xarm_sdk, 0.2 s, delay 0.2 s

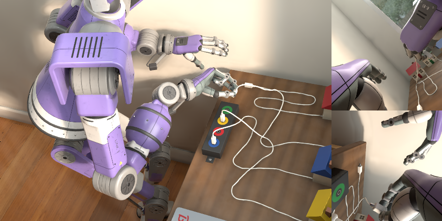R 377 43 125, 91 -16 -39, 22 97 10, 6, tips 15 36 124, 24 57 126, 5 56 125, -10 42 56. L 317 192 117, 70 2 -71, -70 21 -69, 96, tips 15 12 123, 21 -106 124, 4 -106 125, -13 -107 122. Base. Camera 383 -972 1260, -14 64 -76, 99 4 -15
right.set_servo_cartesian([376.7, 42.6, 124.7, 165.9, 66.2, 154.5])
right.set_gripper_position(51)
right.move_thumb(14.8, 35.7, 124.1)
right.move_index(23.9, 57.2, 125.9)
right.move_middle(5.1, 55.6, 125.2)
right.move_ring(-10.0, 42.1, 55.8)
left.set_servo_cartesian([317.4, 192.0, 117.5, -136.1, 9.0, -97.9])
left.set_gripper_position(850)
left.move_thumb(15.0, 12.0, 123.1)
left.move_index(21.1, -105.7, 124.2)
left.move_middle(4.0, -106.2, 125.3)
left.move_ring(-12.6, -106.9, 121.5)
base.move(0.0, 0.0, 0.0)

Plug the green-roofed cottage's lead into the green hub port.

right.set_servo_cartesian([354.8, 42.4, 127.8, 143.7, 81.2, 133.6])
right.set_gripper_position(0)
right.move_thumb(17.1, 56.7, 116.1)
right.move_index(21.7, 45.9, 121.5)
right.move_middle(5.0, 45.4, 120.3)
right.move_ring(-9.9, 41.7, 56.5)
left.set_servo_cartesian([317.7, 192.1, 117.3, -136.1, 9.0, -97.9])
left.move_index(21.1, -105.6, 124.2)
base.move(-0.1, 0.1, 0.0)
